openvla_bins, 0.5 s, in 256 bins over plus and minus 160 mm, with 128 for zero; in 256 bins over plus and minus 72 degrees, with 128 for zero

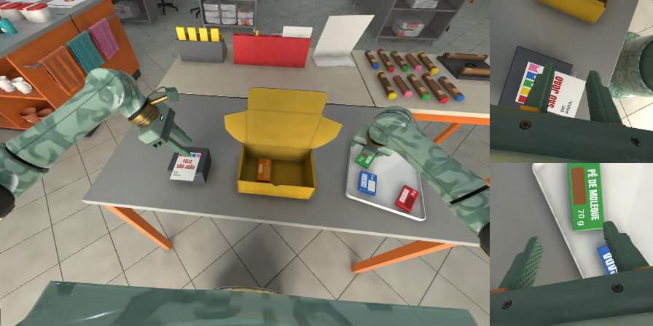R 415 -49 662, 30 20 93, 81 47 -36, 70. L -167 -47 547, 50 50 71, 3 80 -60, 36. Base. Camera 605, 0 -59 -81

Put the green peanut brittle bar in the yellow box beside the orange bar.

177 105 153 127 134 136 161 128 128 128 128 128 128 83 128 128 128
